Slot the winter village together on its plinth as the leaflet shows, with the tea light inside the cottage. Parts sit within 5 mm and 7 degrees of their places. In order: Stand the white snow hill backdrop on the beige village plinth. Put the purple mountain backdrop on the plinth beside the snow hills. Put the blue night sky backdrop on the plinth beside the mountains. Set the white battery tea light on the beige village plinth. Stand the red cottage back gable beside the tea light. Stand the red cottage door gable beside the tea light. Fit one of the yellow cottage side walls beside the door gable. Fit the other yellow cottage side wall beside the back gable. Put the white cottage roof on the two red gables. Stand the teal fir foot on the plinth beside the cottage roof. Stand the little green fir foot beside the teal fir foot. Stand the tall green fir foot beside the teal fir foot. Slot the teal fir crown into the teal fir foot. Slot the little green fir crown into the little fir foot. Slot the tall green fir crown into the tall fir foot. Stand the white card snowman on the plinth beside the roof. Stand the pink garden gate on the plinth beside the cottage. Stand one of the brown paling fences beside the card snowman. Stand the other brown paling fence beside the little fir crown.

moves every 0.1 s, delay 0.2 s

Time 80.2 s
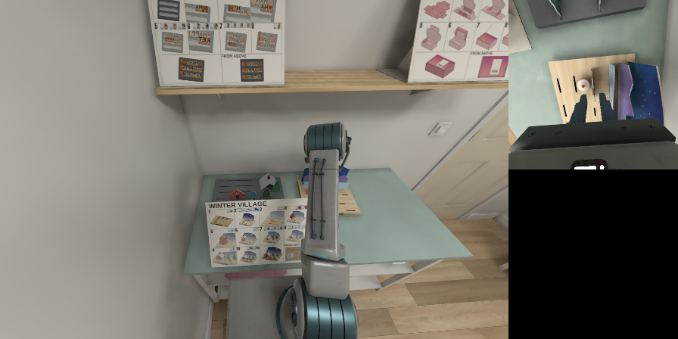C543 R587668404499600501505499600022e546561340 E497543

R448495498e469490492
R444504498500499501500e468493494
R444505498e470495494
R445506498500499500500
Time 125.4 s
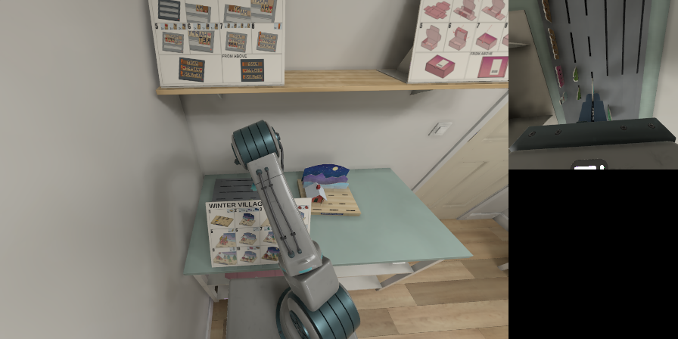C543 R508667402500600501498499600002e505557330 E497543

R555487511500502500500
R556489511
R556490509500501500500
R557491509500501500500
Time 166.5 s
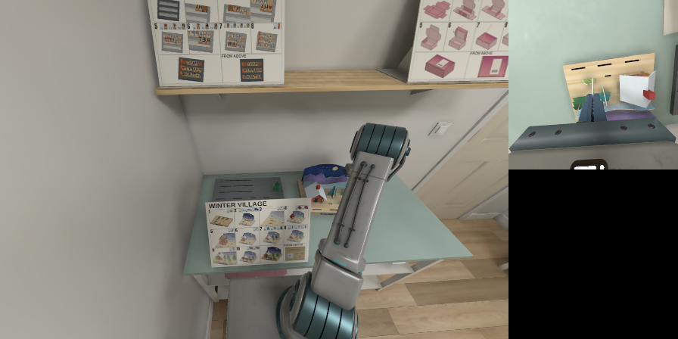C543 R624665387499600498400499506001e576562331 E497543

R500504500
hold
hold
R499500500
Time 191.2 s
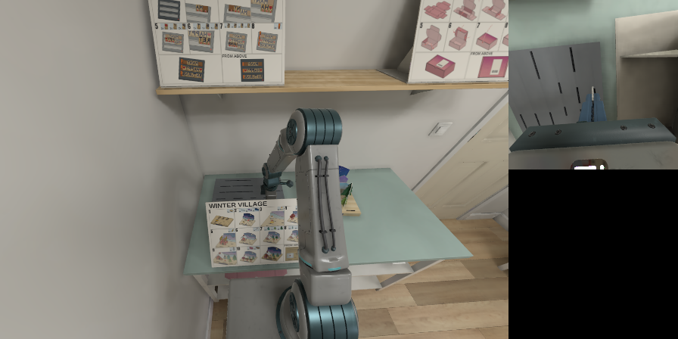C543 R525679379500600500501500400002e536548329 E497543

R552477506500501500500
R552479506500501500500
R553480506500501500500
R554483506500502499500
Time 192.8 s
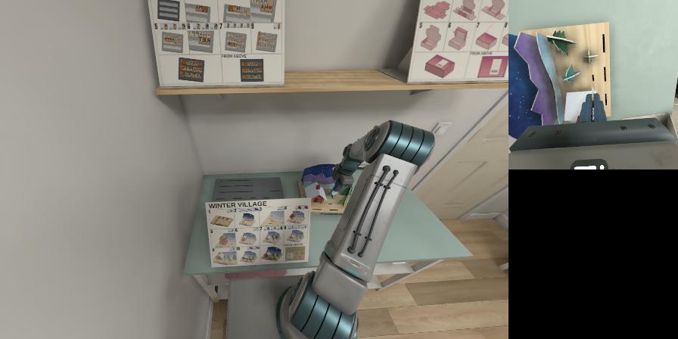C543 R608673387500600500495500400002e579559325 E497543

R500528500
R499513500
hold
R500500500
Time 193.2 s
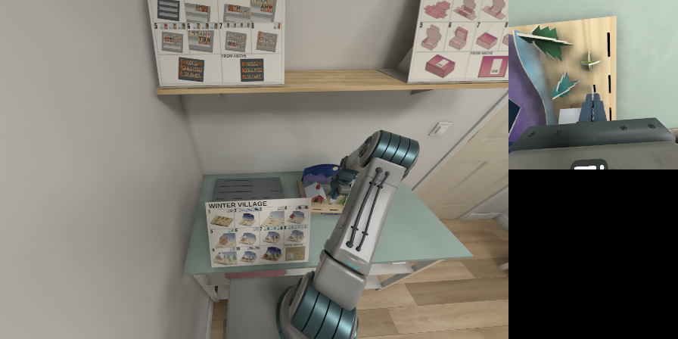C543 R608686387500600500495500400002e581565330 E497543

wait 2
R499502498
R497505497
R498507498
R499507499
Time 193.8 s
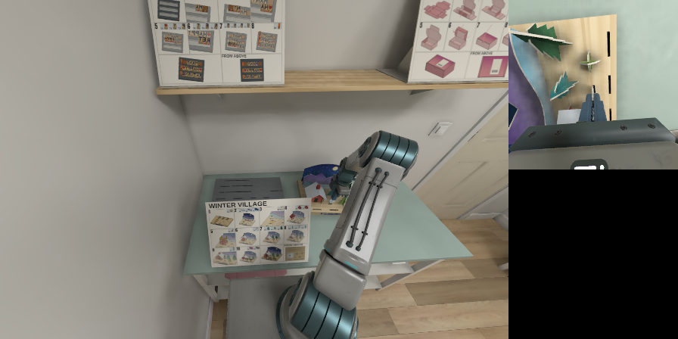C543 R608687387500600500495500400002e581565330 E497543

R500507500
R500507500
R500507500
R500507500
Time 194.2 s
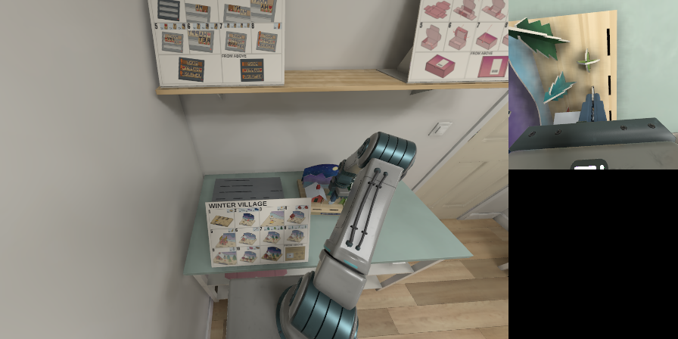C543 R608690387500600500495500400002e581567331 E497543

R500505500
hold
hold
R500503500500500500516
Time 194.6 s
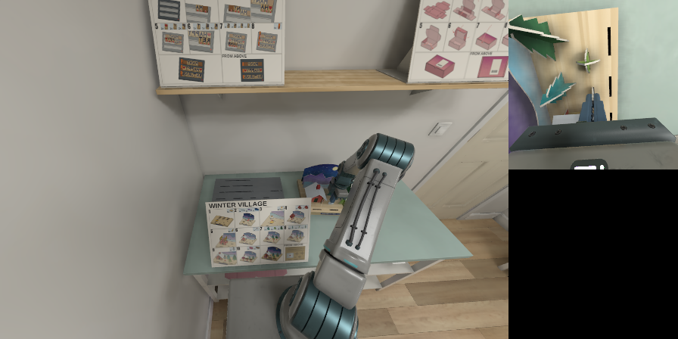C543 R608691387500600500495500400002e582568332 E497543

hold
hold
hold
hold
hold
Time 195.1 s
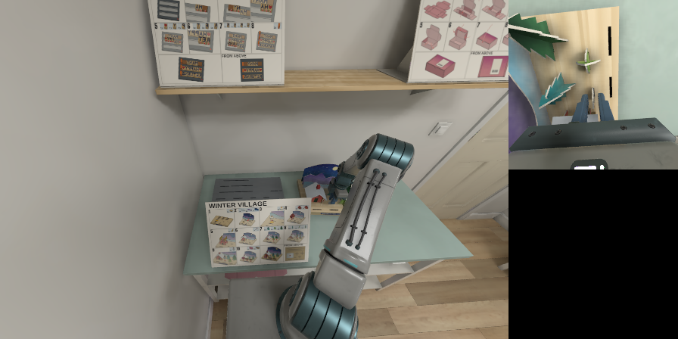C543 R608692387500600500495500400018e582568332 E497543

hold
hold
hold
R500489500500500500504
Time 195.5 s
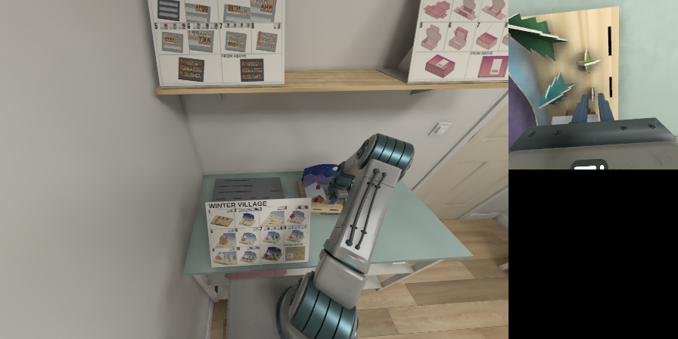C543 R608692387500600500495500400018e582568332 E497543

R499477500
R496463499
R490456498
R475459498
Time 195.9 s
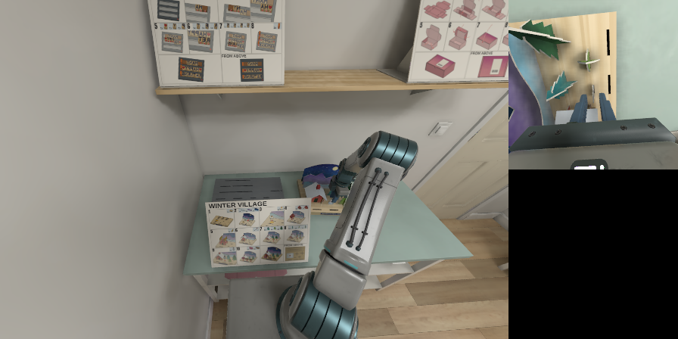C543 R607683386500600500495500400022e580563329 E497543

R460470496499499500500
R450483496
R447491495500499500500
R445495495500499500500
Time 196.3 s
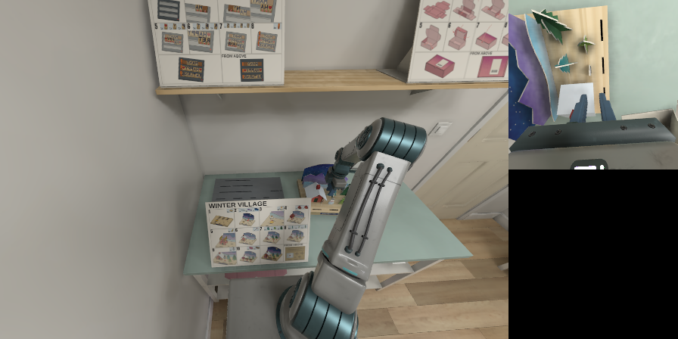C543 R593670385500600500496500400022e571552324 E497543

R445496494
R444497495500499500500
R445499494500499501500
R445501495
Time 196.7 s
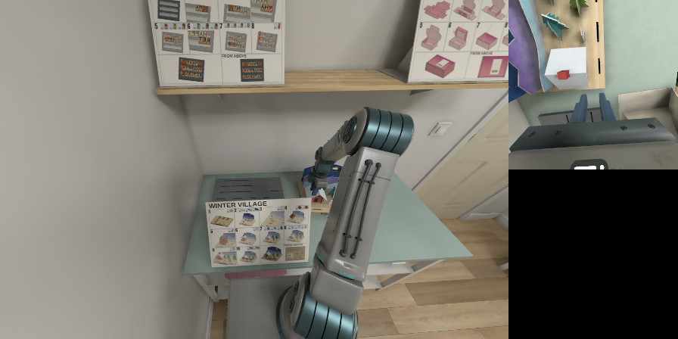C543 R570669383501600500497500400022e559546323 E497543

R445504494499499500500
R445505495500498500500
R445507494e470499504
R446509495
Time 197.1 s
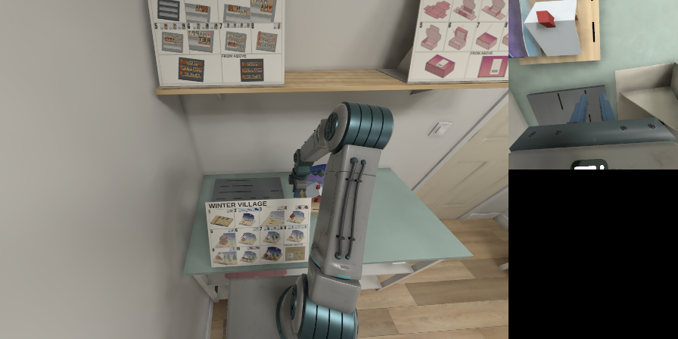C543 R548670381501600500499500400022e548544323 E497543

R445511495
R446513495500499500500
R447513494
R447514494499499501500
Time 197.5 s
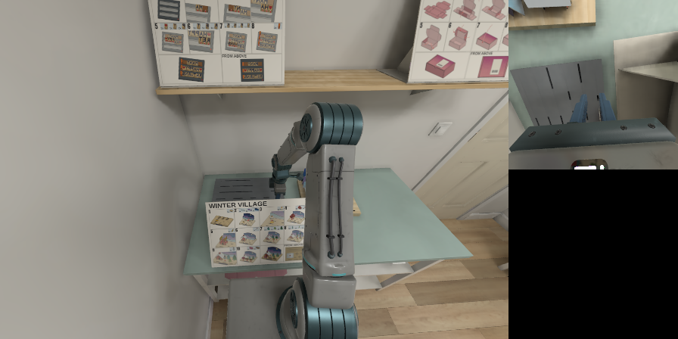C543 R525674380501600500500500400022e536546326 E497543

R447515495500499501500
R452519496500499500500
R459523496500499500500
R475524498
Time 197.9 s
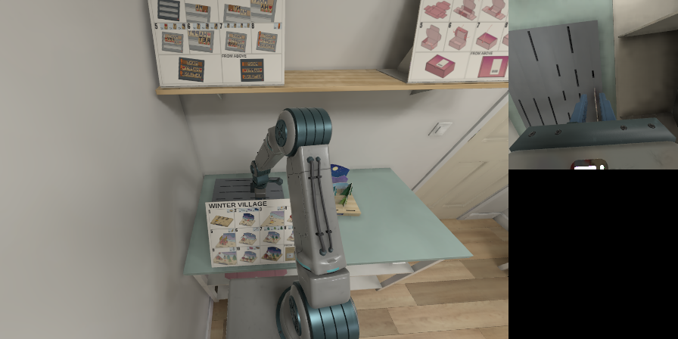C543 R504681378500600500501500400022e523550330 E497543

R491521500
R500512500
hold
hold
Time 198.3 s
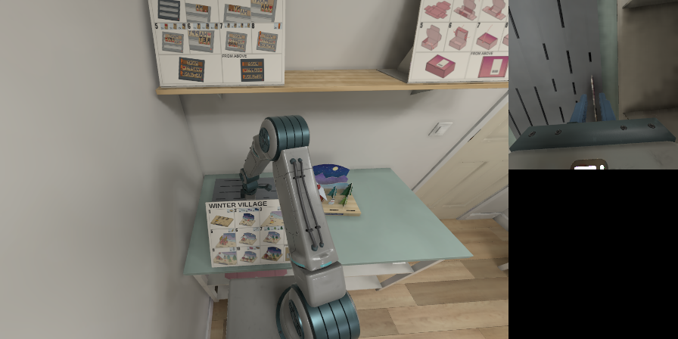C543 R498689377500600500501500400022e518556334 E497543

hold
R501500500
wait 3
R501509500
R501518500
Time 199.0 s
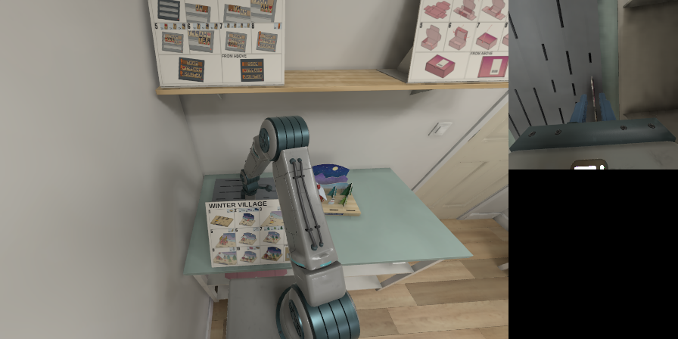C543 R498689377500600500501500400022e518556334 E497543

R501521500
R500516501
R500508500
hold
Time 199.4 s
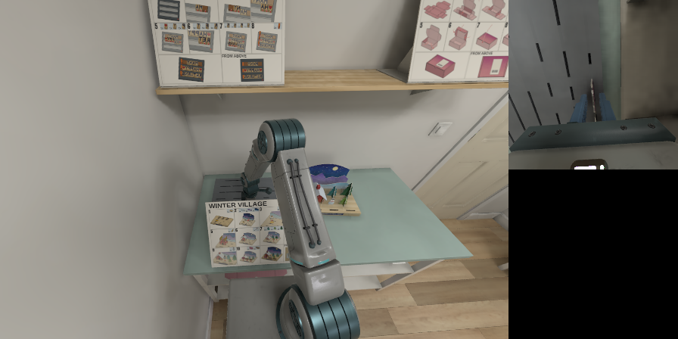C543 R498695377500600500501500400022e517561337 E497543

R500500500
hold
R500500499500500500478
hold
R500500500
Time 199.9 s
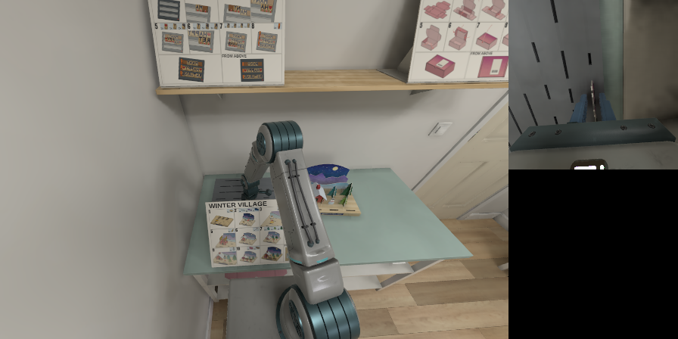C543 R498697377500600500501500400017e517561338 E497543

hold
hold
hold
R500489500
R502476500
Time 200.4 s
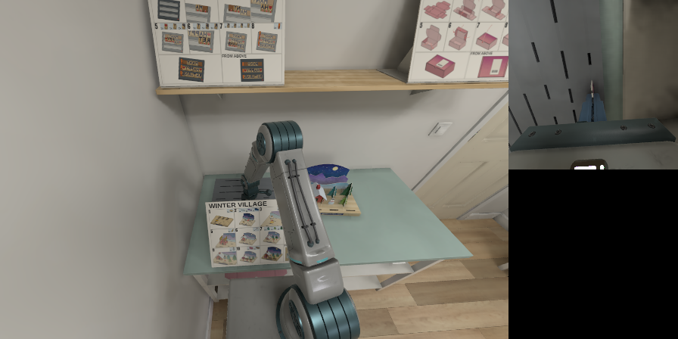C543 R498697377500600500501500400002e517561338 E497543

R512464500
R525463500
R541474501
R552489501500501500500e529489494
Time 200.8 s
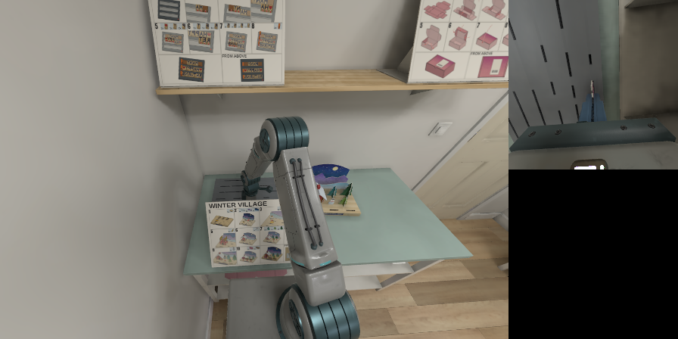C543 R501686377500600500501500400002e523552332 E497543

R558498501500502500500
R559500502
R559499502500501499500
R559499502500501499500
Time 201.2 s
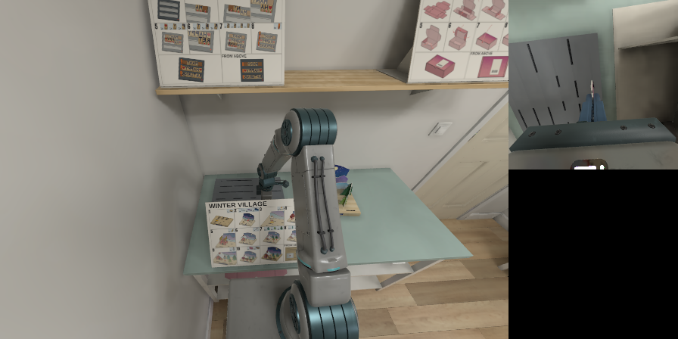C543 R522682377500600500500500400002e536549330 E497543

R558500501500502500500
R558500501
R559500501500501500500
R559499502500501499500
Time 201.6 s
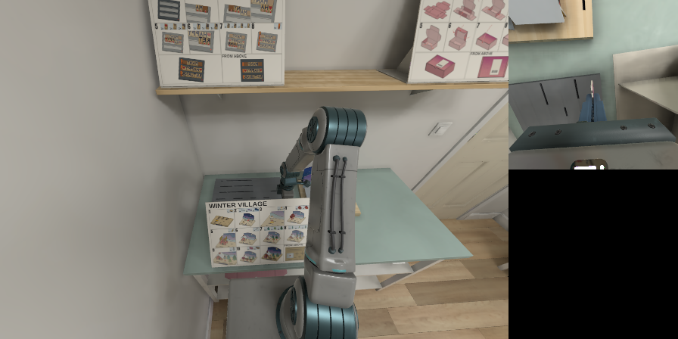C543 R546682378500600500498500400002e550549329 E497543

R559499501500502499500
R558500501
R555505501
R548510502500501500500
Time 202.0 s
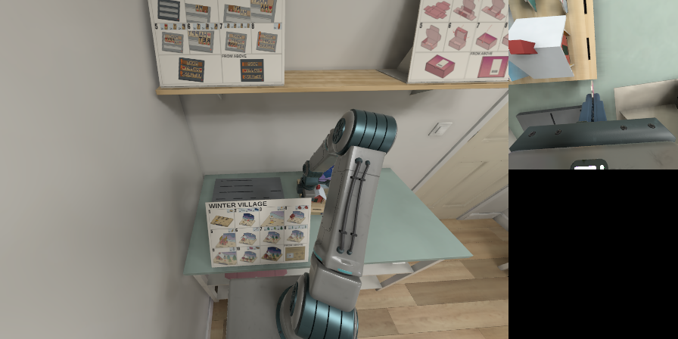C543 R570681378500600500496500400002e564551326 E497543

R530517501
R512520501
R501514500
hold
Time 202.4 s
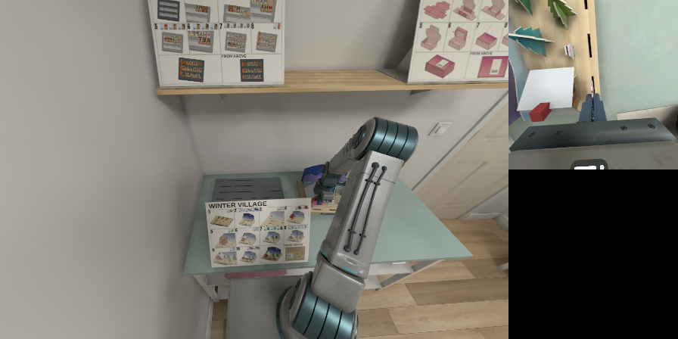C543 R586686378500600500495500400002e572557328 E497543

hold
hold
hold
R500503500
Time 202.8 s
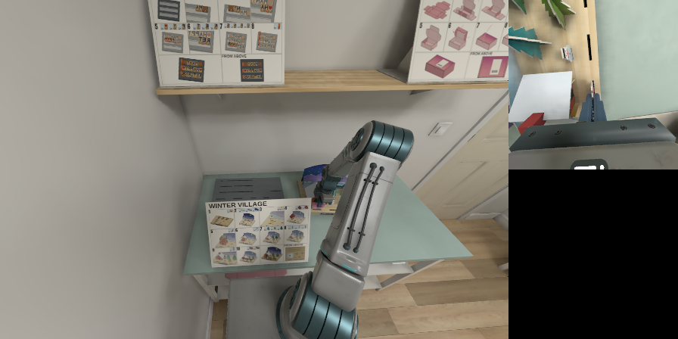C543 R587689378500600500495500400002e573558329 E497543

R500506499
R500507500
R500506500
R500506500
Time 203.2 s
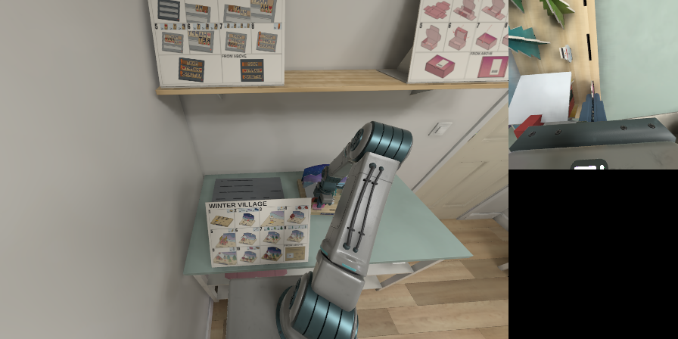C543 R587691378500600500495500400002e573559329 E497543

R500507500
R500507500
R500507500e497504505
hold
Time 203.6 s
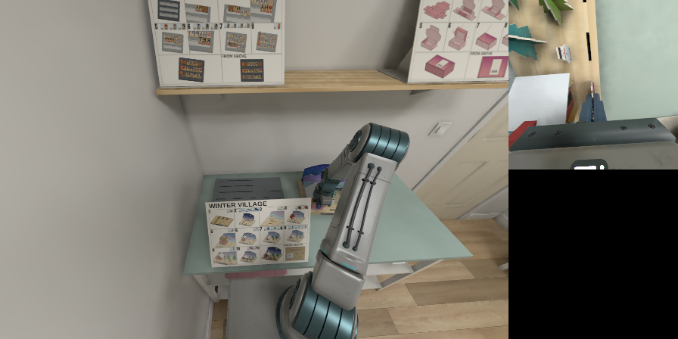C543 R587693378500600500495500400002e573561331 E497543

hold
hold
R500502500500500500516
hold
hold
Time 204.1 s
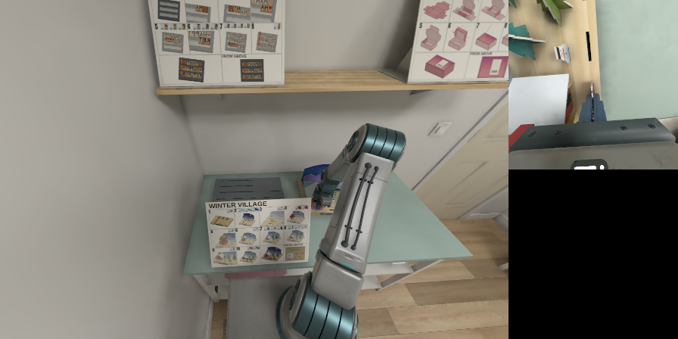C543 R587694378500600500495500400002e573561332 E497543

hold
hold
hold
hold
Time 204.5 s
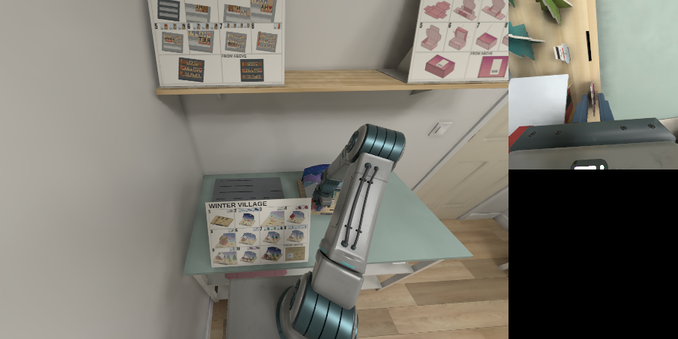C543 R587694378500600500495500400018e573562332 E497543

R500490500500500500504
R500477500
R500462500
R499452499
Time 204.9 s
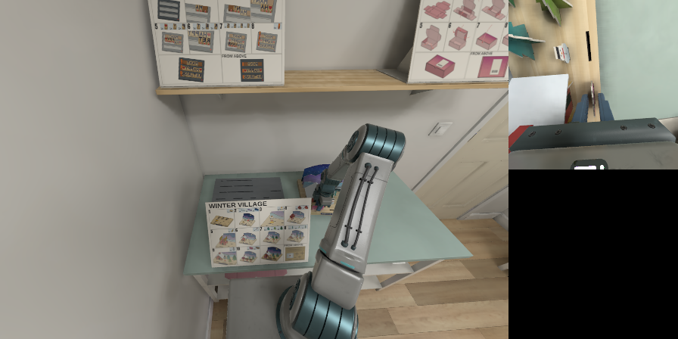C543 R587692378500600500495500400022e572559330 E497543

R496447499
R490447499
R477455499
R464466499
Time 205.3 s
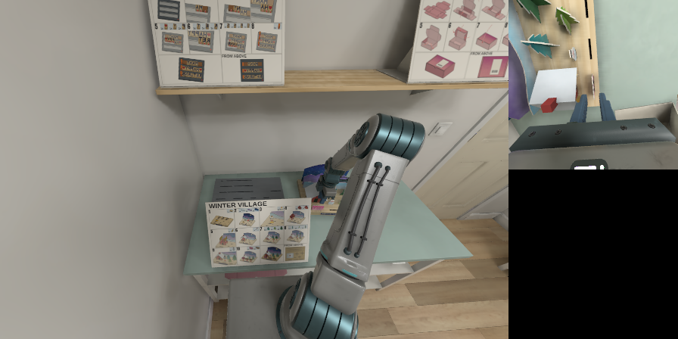C543 R586672378500600500495500400022e567547319 E497543

R452484499499499500500
R447498499
R445507499500499500500
R445510499500499500500
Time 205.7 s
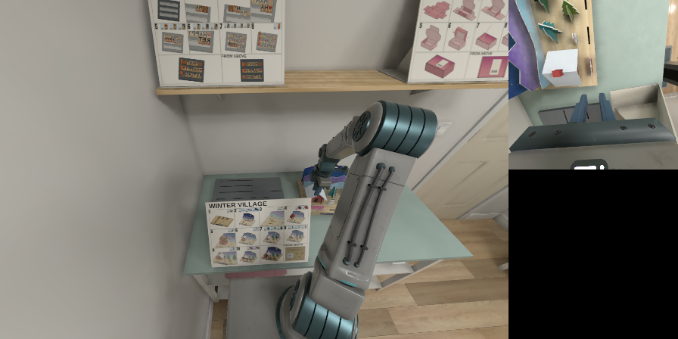C543 R570661378500600500496500400022e558541316 E497543

R445511498500499500500
R445512499
R445511499500499500500
R445511499
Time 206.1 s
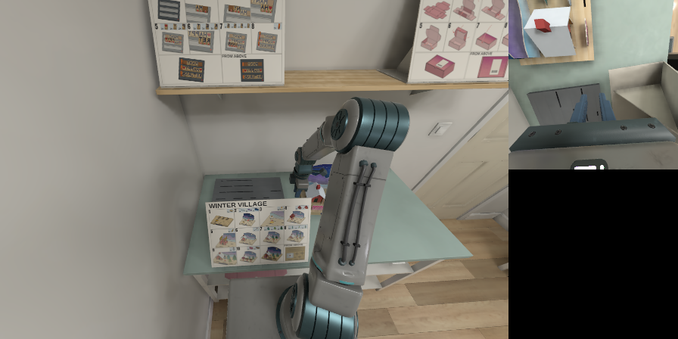C543 R548665378501600500497500400022e548541319 E497543

R446511498500499501500
R446511498500499501500
R446510499
R445510499500499500500
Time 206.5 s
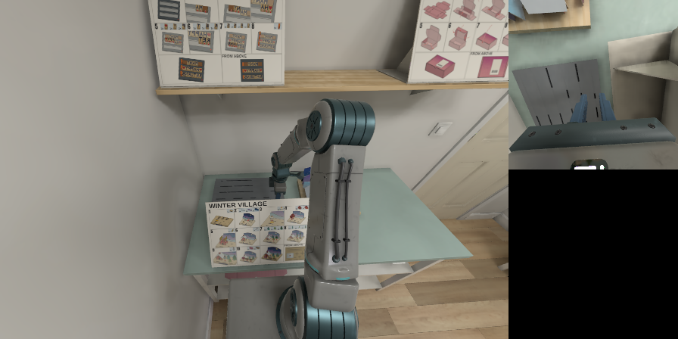C543 R525670377501600500498500400022e537543323 E497543

R445511499
R445511499
R445511498500499501500
R445511498e466514505
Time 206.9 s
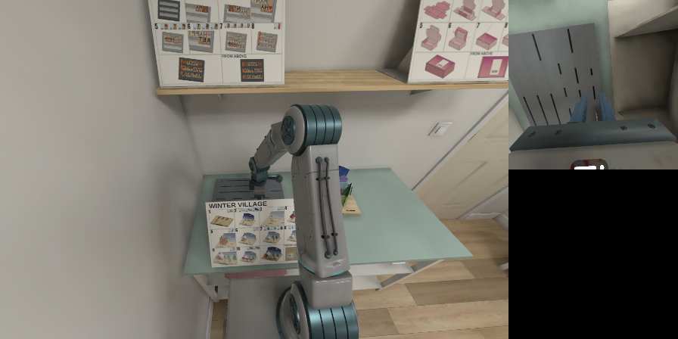C543 R503674377501600500499500400022e524548327 E497543

R446511499
R445511499500499500500
R446510499
R447511498
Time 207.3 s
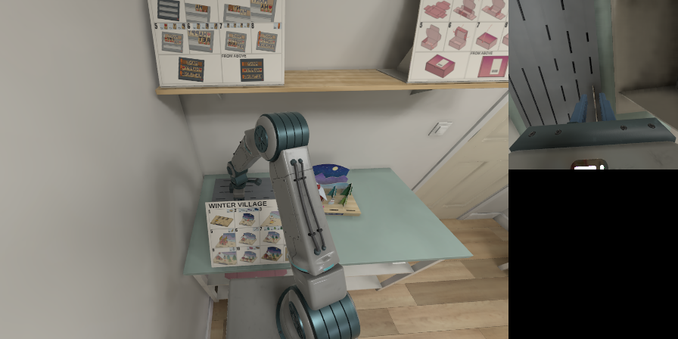C543 R480678377500600500500500400022e511554330 E497543

R450516498501499500500
R458521499
R474522500
R490520500500500501500
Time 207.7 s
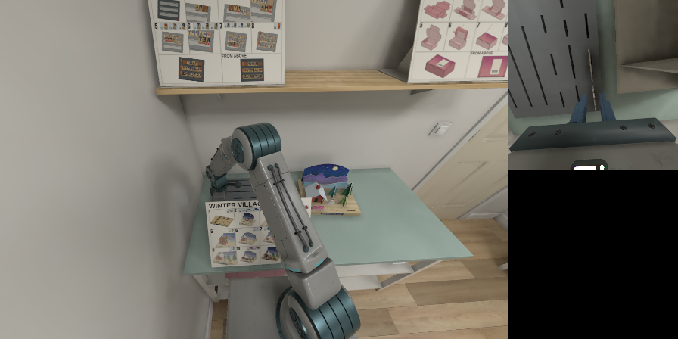C543 R459684377501600500501500400022e497563331 E497543

R499512500
R501505500
hold
hold
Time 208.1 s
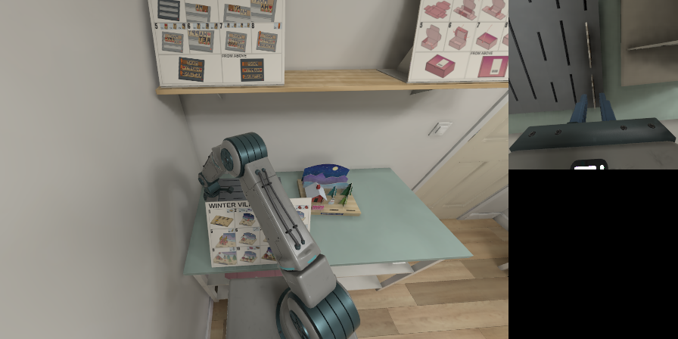C543 R454691377501600500502500400022e495567333 E497543

hold
R500508499
R500517499
R500520499
R501516500
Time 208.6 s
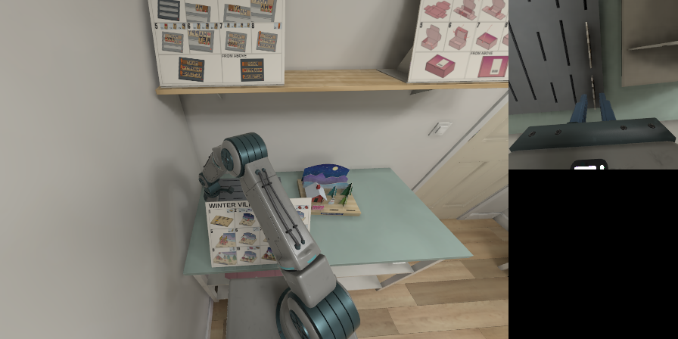C543 R454693377500600500502500400022e494569334 E497543

R501508500
hold
hold
R500500500
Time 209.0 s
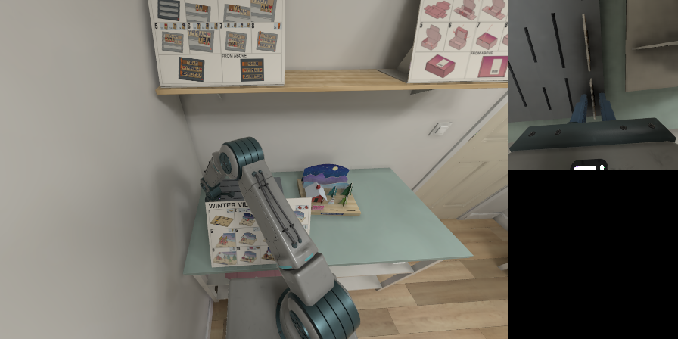C543 R455698376500600500502500400022e493572335 E497543

R500500500500500500478
hold
hold
hold
hold
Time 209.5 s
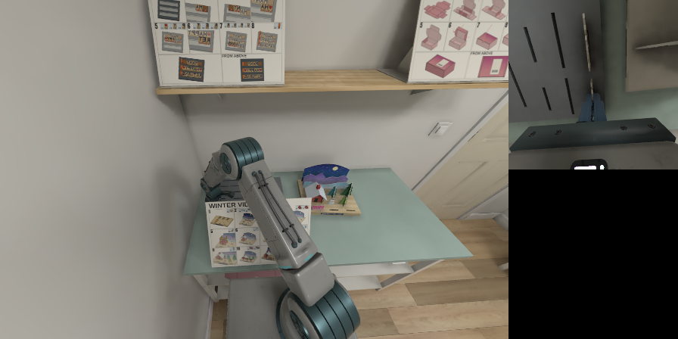C543 R455699376500600500502500400002e493572335 E497543

hold
R500488500
R501475500
R506461500
R514455500
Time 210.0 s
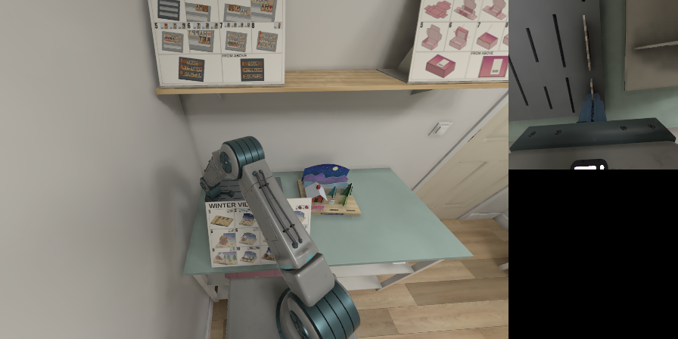C543 R455694376500600500502500400002e495569334 E497543

R530462501
R546477500
R556491501500501500500
R558498501
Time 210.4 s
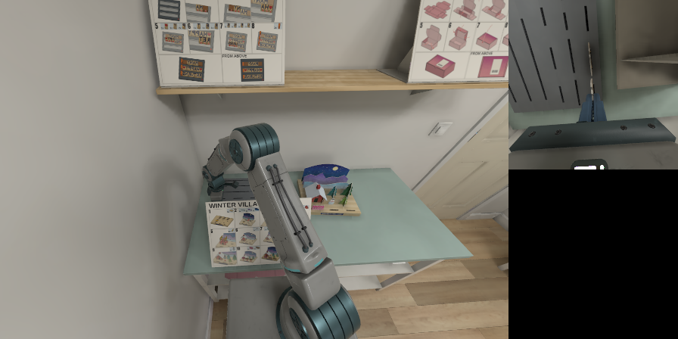C543 R466679377500600500501500400002e505557330 E497543

R558501501
R558501501499501500500
R559501501
R559501501500501499500
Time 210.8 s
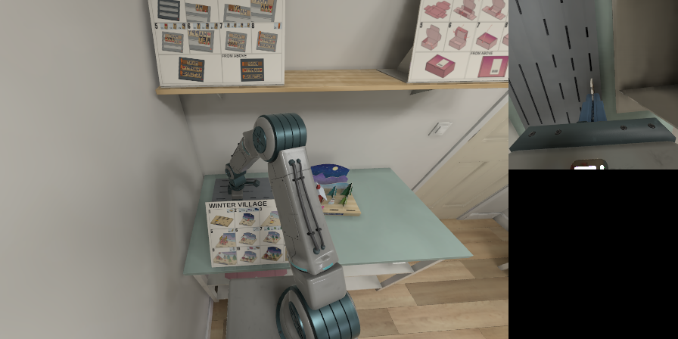C543 R490679377500600500500500400002e518551329 E497543

R559501501
R558500501
R558500501500501500500
R558501501
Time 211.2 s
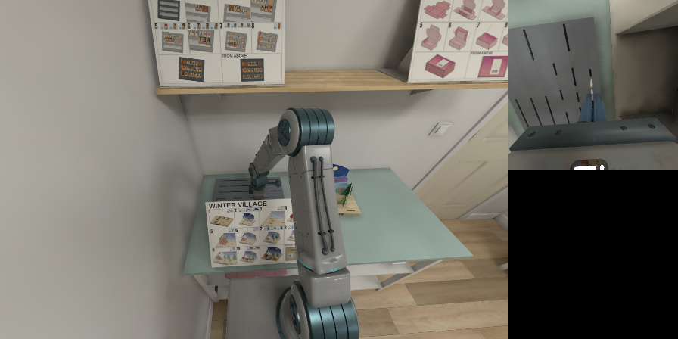C543 R514679377501600500499500400002e532548329 E497543

R558501501e530498498
R559501501500501499500
R559500501
R559501501
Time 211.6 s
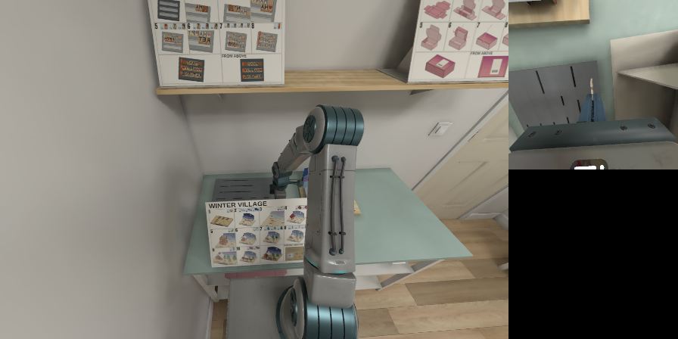C543 R537680377500600500498500400002e545548328 E497543

R559501501500501500500
R558501500
R558500501
R558500501500501499500
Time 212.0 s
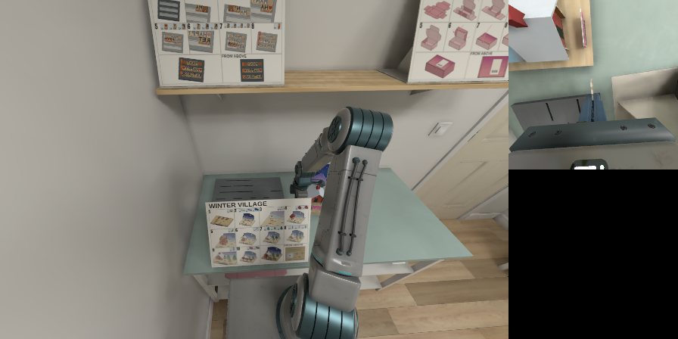C543 R559680377500600500497500400002e555549327 E497543

R559501501
R558501501
R559500501500501500500
R557502500
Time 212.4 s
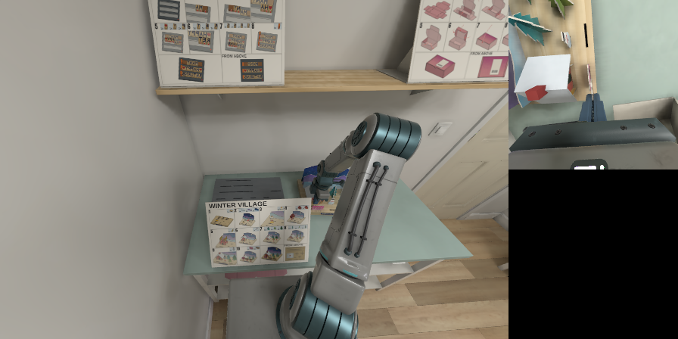C543 R586680377501600500496500400002e572553323 E497543

R551510500
R542520501501501499500
R525524501
R510523501
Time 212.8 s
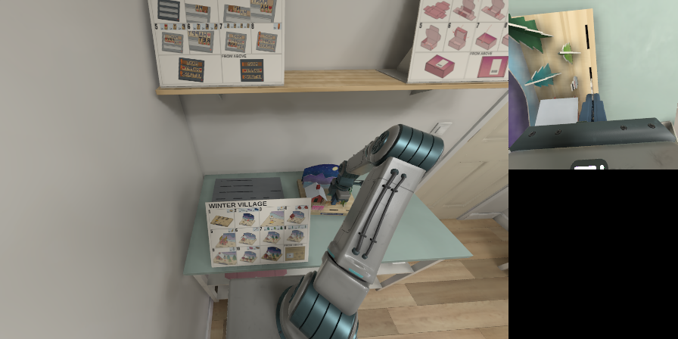C543 R606684377501600500495500400002e584560323 E497543

R501514500
R499505500
hold
hold
